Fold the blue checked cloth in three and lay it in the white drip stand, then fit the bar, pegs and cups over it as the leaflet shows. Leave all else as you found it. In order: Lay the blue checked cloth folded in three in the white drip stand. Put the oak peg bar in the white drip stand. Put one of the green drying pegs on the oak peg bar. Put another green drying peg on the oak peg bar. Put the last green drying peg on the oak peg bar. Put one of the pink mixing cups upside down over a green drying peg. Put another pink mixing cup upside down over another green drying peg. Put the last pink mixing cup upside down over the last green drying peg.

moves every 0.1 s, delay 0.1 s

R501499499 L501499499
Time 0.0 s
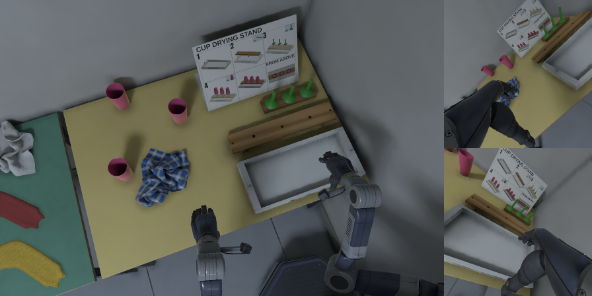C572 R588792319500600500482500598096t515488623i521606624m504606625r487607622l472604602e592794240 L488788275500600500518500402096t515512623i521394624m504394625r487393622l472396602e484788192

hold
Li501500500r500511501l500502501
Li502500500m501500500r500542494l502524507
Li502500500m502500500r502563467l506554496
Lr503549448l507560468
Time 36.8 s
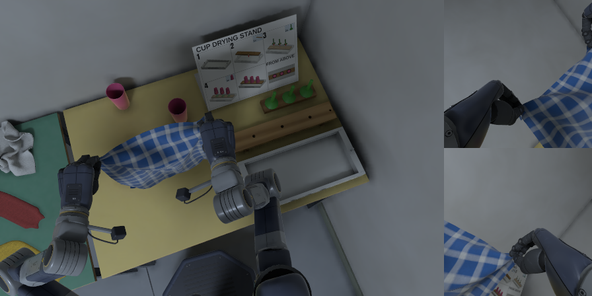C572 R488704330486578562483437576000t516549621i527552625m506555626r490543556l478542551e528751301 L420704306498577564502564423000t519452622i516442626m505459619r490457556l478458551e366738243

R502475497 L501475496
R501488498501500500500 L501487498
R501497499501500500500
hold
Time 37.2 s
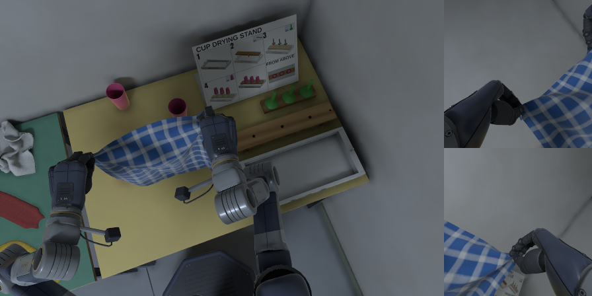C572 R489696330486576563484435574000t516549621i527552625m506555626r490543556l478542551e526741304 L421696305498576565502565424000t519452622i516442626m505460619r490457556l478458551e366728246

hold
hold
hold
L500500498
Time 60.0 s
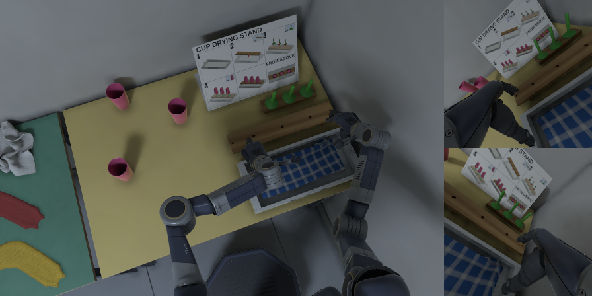C572 R604808368500600500468500595096t515490624i523599626m507604625r490540566l479539560e598785275 L528808342500600500532500405096t515510624i524397625m506397625r490460566l479461559e465751282

B544500502
B538501501
B531501501
B523500501
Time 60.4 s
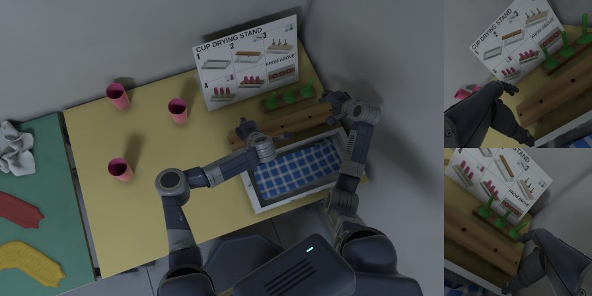C572 R599809388500600500467500595096t515490624i523599626m507604625r490540566l479539560e594785294 L524809362500600500532500405096t515510624i524397625m506397625r490460566l479461559e461751301

R500497497500500500500 B514500501
hold
hold
hold
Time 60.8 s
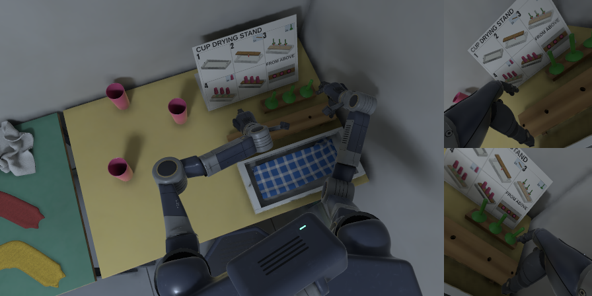C572 R598808395500600499467500594096t515490624i523599626m507604625r490540566l479539560e592785301 L522808368500600500533500405096t515510624i524397625m506397625r490460566l479461559e459751307

hold
hold
hold
hold
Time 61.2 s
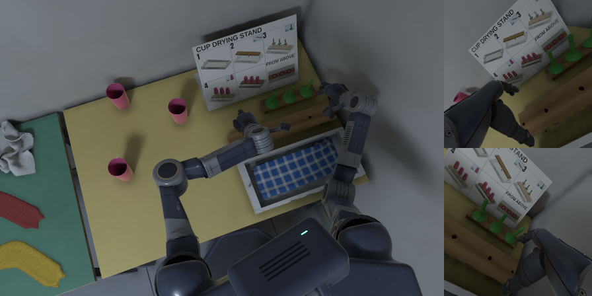C572 R598808394500600500467500594096t515490624i523599626m507604625r490540566l479539560e592785301 L522808367500600500533501405096t515510624i524397625m506397625r490460566l479461559e459751307

hold
hold
R499499498
R499503499 L499504499
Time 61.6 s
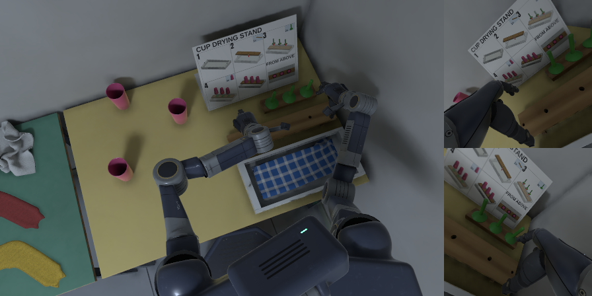C572 R598808394500600500467500594096t515490624i523600626m507604625r490540566l479539560e592785301 L522808368500600500533500405096t515510624i524397625m506397625r490460566l479461559e459751307

R499517500 L499517499
R498530499 L500530499
R498538498 L500537499
R499539499 L499539499e508514495
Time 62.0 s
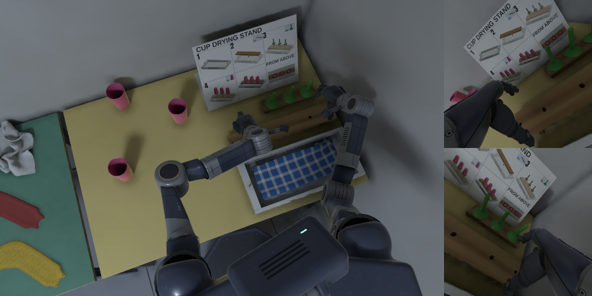C572 R597815394500600499467501594096t515490624i523600626m507604625r490540566l479539560e592786299 L522815368500600500533500405096t515510624i524397625m506397625r490460566l479461559e461754306

R499537499 L499537499500499499500e509512496
R499531499 L499532499e508511495
R499526498 L500526498
R499519499 L499520498
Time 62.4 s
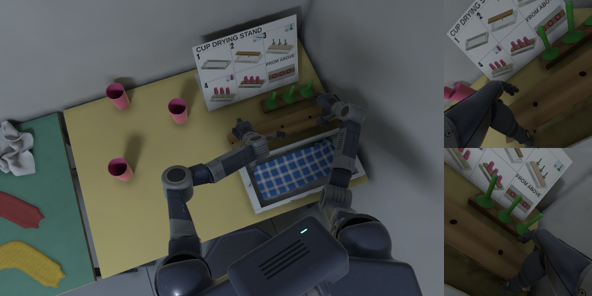C572 R597831394500600499467501594096t515490624i523600626m507604625r490540566l479539560e590788296 L522831368500600500533500406096t515510624i524397625m506397625r490460566l479461559e464760304

R499510499 L499510499
hold
hold
hold
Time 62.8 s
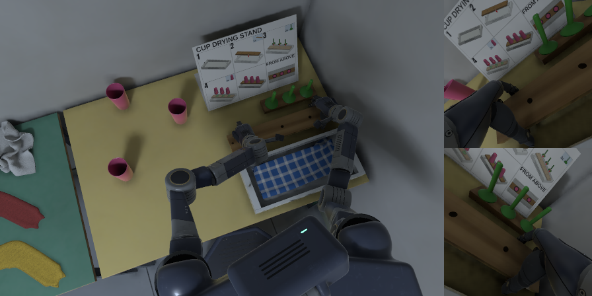C572 R597837394500600500467500594096t515490624i523600626m507604625r490540566l479539560e590788296 L522837368500600500533500406096t515510624i524397625m506397625r490460566l479461559e466762302

Ri501505498
hold
L499499499
Ri500503499
hold
L499499499
hold
Rt500509501i500498500m500493501 Lt500492501i500506500m500506500
Rt500513501i500491500m500487501 L499499499t500487501i500512500m500513500
Rt500506500i500496500m500489500 Lt500492500i500507500m500501500
Rt500504500i500507498m500496500 Lt500486501i500505501m500506500r500500498l500499499
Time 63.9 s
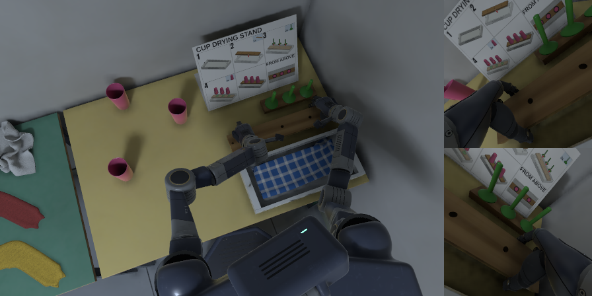C572 R597837394500600500467500594083t515499625i523597627m507597626r490540566l479539560e590788296 L522837368500600500533500406083t515502625i523404626m506403625r490460566l479461559e466762302

Rt500504500i500505499 Lt501470499i499513501m500515499r500500497l501499498
Rt501523500i499491501m500490499r500500498l500500498 Lt503454493i499523500m499525497r500500497l501500497
Rt502540496i499479502m499481497r500500497 Lt503454492i499525500r500500497l501500497
Rt503547492i499477501m499474496r500500497l501500497 Lt503453490i498526498m500524496r500500497
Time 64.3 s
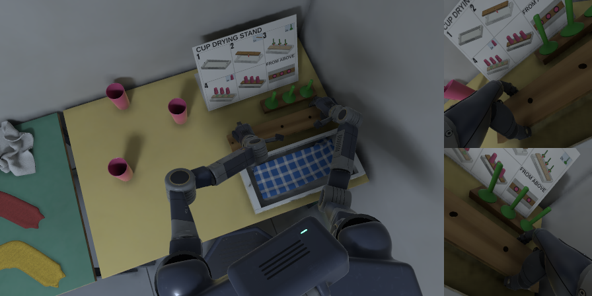C572 R597837394500600500467500594077t515503624i523596626m507594626r490540565l479539559e590788296 L522837368500600500534500406074t515496625i524407626m506407625r490460563l479461557e466762302

R499494499t503545492i499481501r500500497 L499494499r500500497l500500498
R499480499t503545491i499480500m499473495r500500497l501501497 L499480499r500500497l500500498
R501465496501500500500r500500497 L501465496t503455491i499524499m499522497l500499498
R505455485t503544491m500474495r500500497l500500498 L505456484t503458493i499522500m499521498r500499497l500499498e489485506
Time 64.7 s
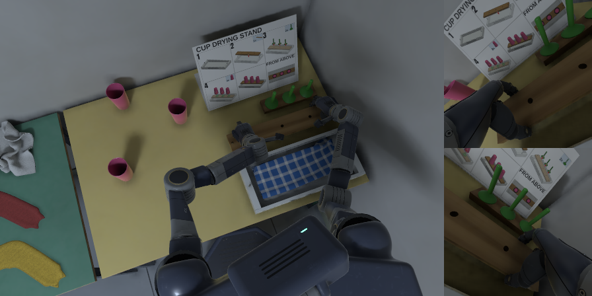C572 R597834394500600499467501594074t515505625i523593627m506593625r490540561l479539556e590788296 L522834368500600500534500406073t515496625i523408625m506407625r490460560l479461554e464761303

R509457470t503542492i499482500m500475496r500501497l500500498 L509458470t502462494i499520500m500519498l500499498e490487505
R515472454t502539493i499483500m500476496l500500498 L514473455t502466495i499519500m500517498l500499498e495497501
R519488444t502535495i500485501m499479498l500501498 L519489444t502467496r500499499e502506497
R521496440t501530497i500488501m499483498r499501498 L521497439t502468496i499517500m499516498l500499499e508510496
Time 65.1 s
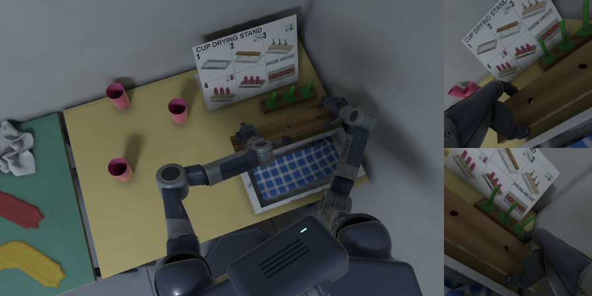C572 R601818383500600501467500594074t515505625i523593626m507593625r491541558l479540553e590791289 L526818357501600501533500406074t515496625i524407626m506407625r490459557l478459552e460757304

R520498441t501525498i500491501m499486499l500501499 L520498440t501471497i499516500m500514499r500498499e512511496
R518499445t500521499i500493501m500487499r500501499l500501499 L518499445t501473498i499515500m500513499e515511497
R515501454t500519499i500494501m500486499r500502499 L514501454t501475498i499514500m500512499e515510497
R510506469t501523499i499491501m500484499 L509506469t501476499i499512501m500511500r499499500
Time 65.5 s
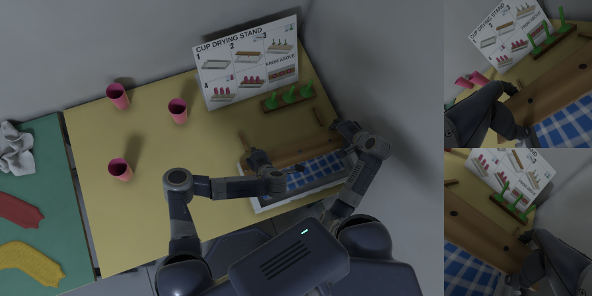C572 R610817358500600501467499594075t515504625i523594626m506594625r490542556l478541551e587797274 L534817332500600501534501406074t515497625i524408625m507407625r490458556l478458551e465762303

R506508483t501529498i499488501m499481498 L505509483t501478499
R502505493t501533496i499486500m499480497 L502506493t500479500i499511501m499510500
R500501497t502538495i499485501m499478497 L500501497t501476499i499512500m499511499
Rt502539494 Lt501472498i499514500m500512499
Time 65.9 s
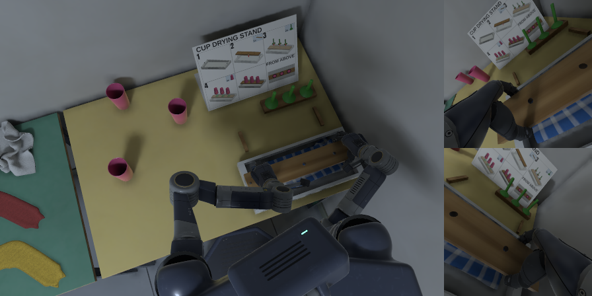C572 R613820349500600500467500594074t515504625i523593626m506593625r490543556l478541551e584798268 L537820323500600500534500406075t515497625i524408626m507407625r490457556l478458551e468765301

Rt502537495 Lt502465496i499517500m500516498
hold
Rt501535495i499486500m500479497 L499499499t501466496
L499500499t501469497i499516500m499515498
Rt501533496i500488501m500480498 Lt501470498i499515501m500514499
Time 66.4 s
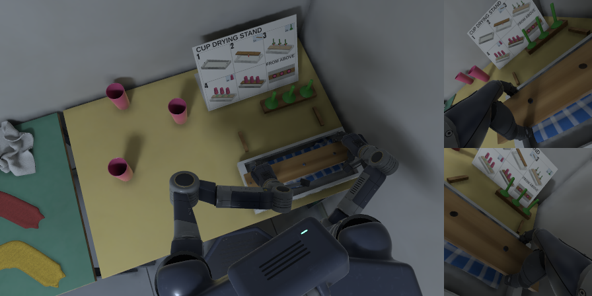C572 R613820349500600500467500594074t515504625i523593626m507593625r490543556l478541551e584798268 L537820323500600500533500406074t515497625i524408626m506407625r490457556l478458551e468765301

Rt501531497i500489501m499481498 Lt501471498m500513499
Rt501528498i500490501m499483498
Rt501527498i499490501 Lt501466496i499518500m499516498
Lt502462495i499520500m499518498
R500500499t501529497 L499500498
R500503499t501530497i500489501m500482498 L499503498t501464495i499518500m500517498
R500504498 L499505499t501465496m500516498
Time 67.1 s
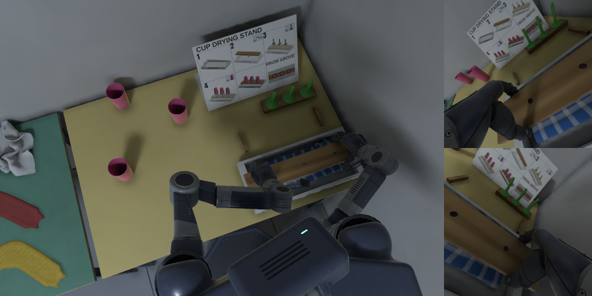C572 R613820349500600500467500594074t515504625i523593626m506593626r490543556l478541551e584798268 L537820323500600500533500406074t515497625i524408626m506408625r490457556l478458551e468765301

R500504498 L499504499
R500504499 L499504499500501500500t501467497i499517500m499515499
R499504499 L499504499
R499504499 L499504499t501466496m499516498
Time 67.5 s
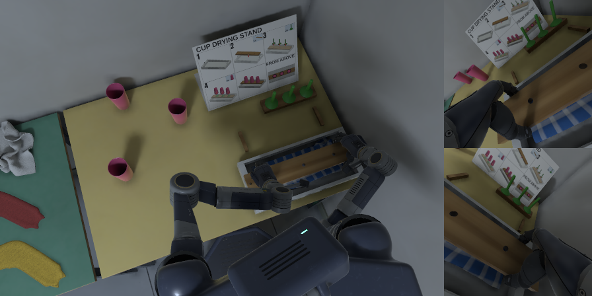C572 R613823349500600500467500594074t516504625i524593626m507593626r490543556l478541551e583798267 L537823323500600500533500406074t516497625i524408626m507407625r490457556l478458551e468766300

R499504499 L499505498t501464495i499518500m500517498
R499504499 L499505498
R500504498 L499504499t501465496
R500504498 L500504499t500467496i499517500m500516498
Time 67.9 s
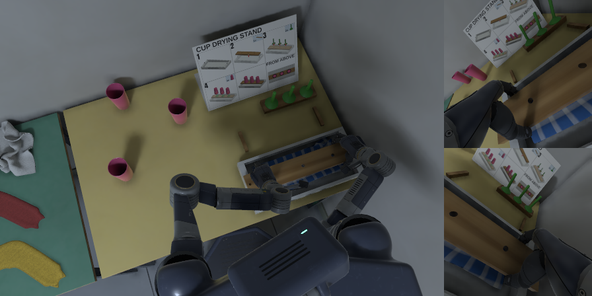C572 R613825349500600500467500594074t516504625i524593626m507593626r490543556l478541551e583798267 L537825323500600500533500406074t516496625i524408626m507407625r490457556l478458551e468767300

R499504499 L500504499t500469497i499516500m499515499
R499504499 L499504499e501499500
R499504499 L499504499t500470497e501499501
R499503499 L499504499m500514498e501500500
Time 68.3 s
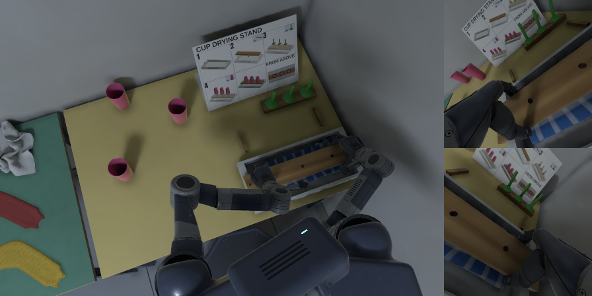C572 R613828349500600500467500594074t516504625i524593626m507593626r490543556l478541551e582798266 L537828323500600500533500406074t515496625i524407626m506407625r490457556l478458551e468768299

R499504499 L499505498i499515500
R499504499 L499504498
L499502499t500472498m500513499
L499501499t500473498i499514500
